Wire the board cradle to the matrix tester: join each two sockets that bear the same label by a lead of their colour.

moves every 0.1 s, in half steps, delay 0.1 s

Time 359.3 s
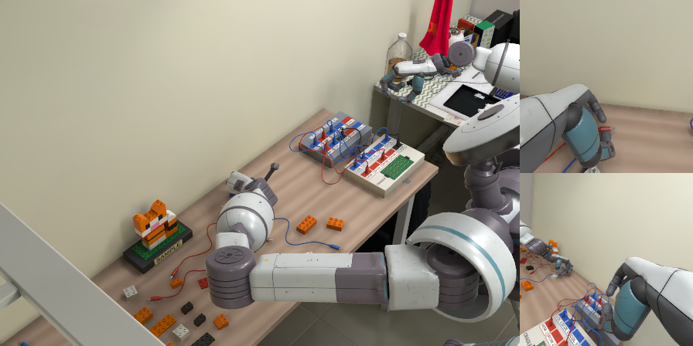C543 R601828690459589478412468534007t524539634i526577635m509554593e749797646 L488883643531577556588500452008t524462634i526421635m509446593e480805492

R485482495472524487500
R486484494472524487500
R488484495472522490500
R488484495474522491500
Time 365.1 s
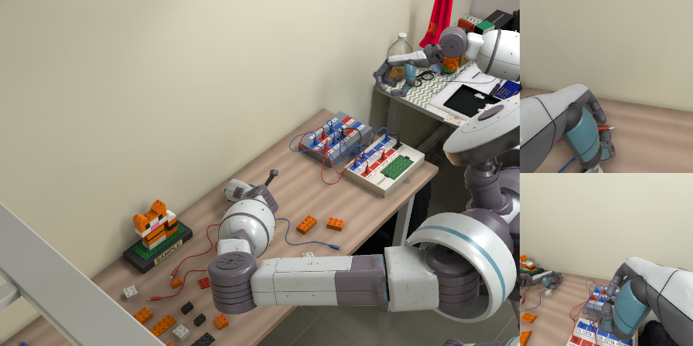C543 R596820687462582458425499566007t524539634i526577635m509554593e743789651 L486890643527577558591500458009t525463633i526421635m509446593e481811492

hold
Lt498501501m499500501
hold
hold
hold
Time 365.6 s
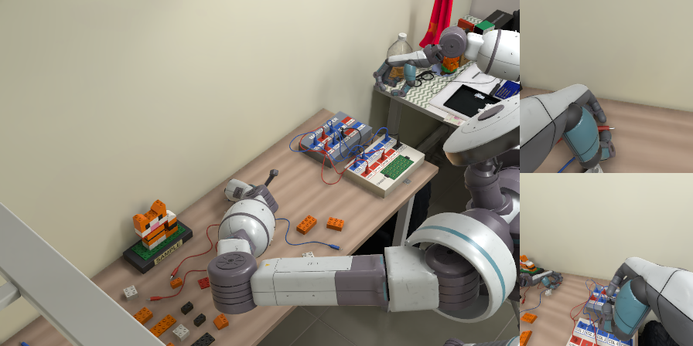C543 R596820687462582458425499566007t524539634i526577635m509554593e743789651 L486890643527577558591500458008t524462633i526421635m508446593e481811492

Lt498501501
L500504500m501500501
L500500500
L499498496500502500500t498501501m501500500
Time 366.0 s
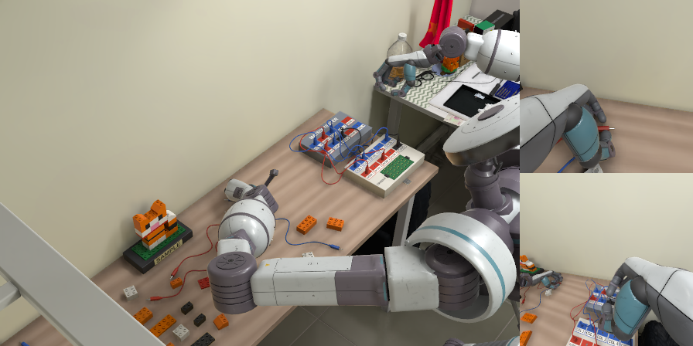C543 R596820687462582458425499566007t524539634i526577635m509554593e743789651 L486890643527577558591500458008t524462633i526421635m509446594e481811492

L498500491500506500500
L498502489t500497500i500503500
L499506493t501495499i501505500
L500508497500502500500i501505500
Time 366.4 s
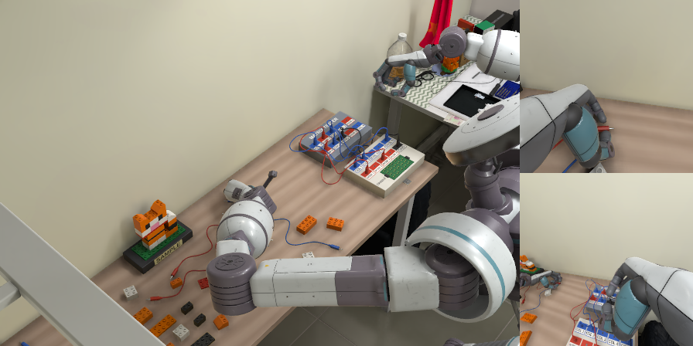C543 R596820687462582458425499566007t524539634i526577635m509554593e743789651 L486890641529577557589500455005t524460633i526424635m509446593e480810490

Lt500497500i500505500
Lt499498500i500505500
Lt500498500i501505500
Lt500497500i501505500
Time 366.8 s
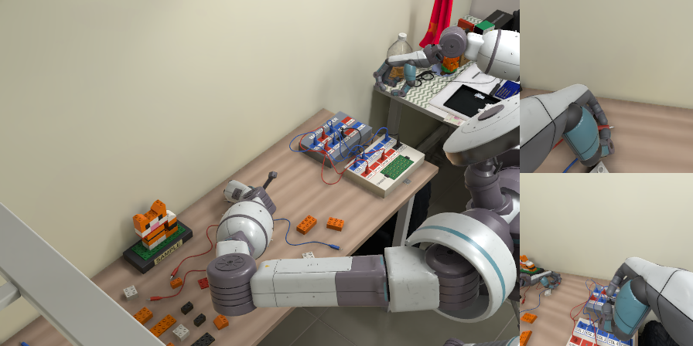C543 R596820687462582458425499566007t524539634i526577635m509554593e743789651 L486890641529577557589500455000t525458633i527430636m509446593e480810490

Lt499500499i500501499
Lt500497499i501503498m500500498
Lt500494498i501506497m500501496
hold
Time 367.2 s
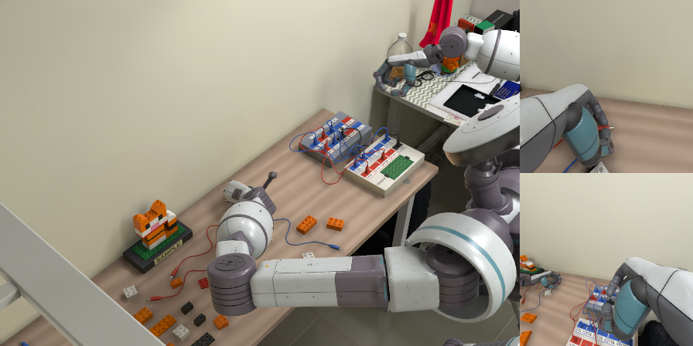C543 R596820687462582458425499566007t524539634i526577635m509554593e743789651 L486890641529577557589500455000t525457633i528431635m509446591e480810490

Lt500494498m500500496
Lm500500496
Lm500500496
Lm500500496
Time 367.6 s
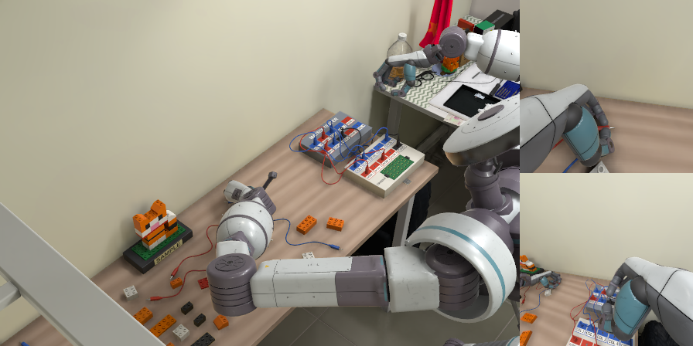C543 R596820687462582458425499566007t524539634i526577635m509554593e743789651 L486890641529577557589500455000t525457633i528432635m509446586e480810490

hold
Lm500500496
hold
Lm500499497
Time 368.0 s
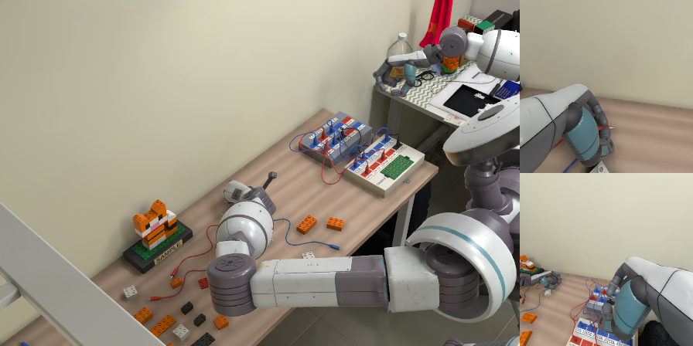C543 R596820687462582458425499566007t524539634i526577635m509554593e743789651 L486890641529577557589500455000t525457633i528432635m509446581e480810490

hold
hold
Lm500499498
L499502501t500492496i501507496m500499499
L499498501t500491496i501508496
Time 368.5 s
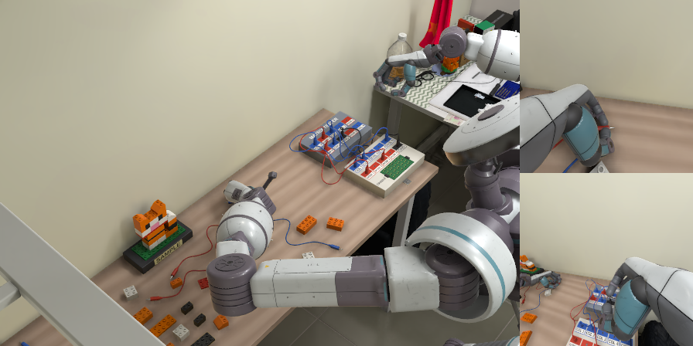C543 R596820687462582458425499566007t524539634i526577635m509554593e743789651 L486890641529577557589500455000t525457633i528432635m509444579e480810490

L499492501e499490501
L500484500t500493497i501506497e497484500
L501474501t500496498i501504498m500500499e497482500
L501468501e497480497
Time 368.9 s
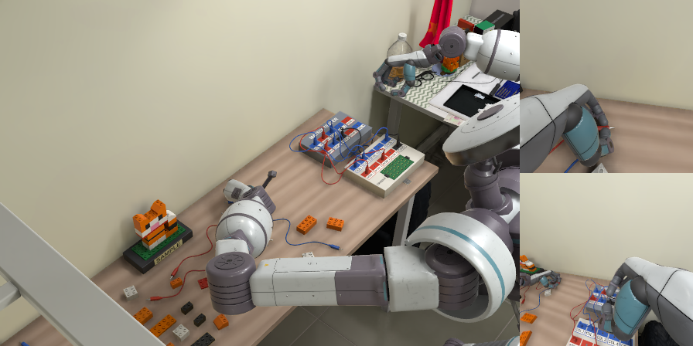C543 R596820687462582458425499566007t524539634i526577635m509554593e743789651 L485888641529577557589500455000t524457633i527431635m509444579e480807490

L500466500e496478496
L501470499m500500501e496478496
L500480500e497484497
L499488501e499492496
